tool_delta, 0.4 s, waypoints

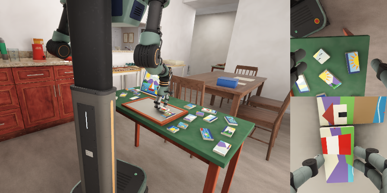R 129 379 929, 0 100 0, -72 0 -70, 44, tips 0 -31 145, 12 30 146, -12 30 146. L -330 237 1169, 0 100 0, -63 0 78, 103, tips 0 61 145, 12 -59 147, -12 -59 147. Base. Camera 422, 2 32 95, 100 -5 0

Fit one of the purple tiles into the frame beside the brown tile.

R503499513500500500486t500508498i500493499m500493499 L500500500500501501501t500501500i500500500m500500500 B500500501
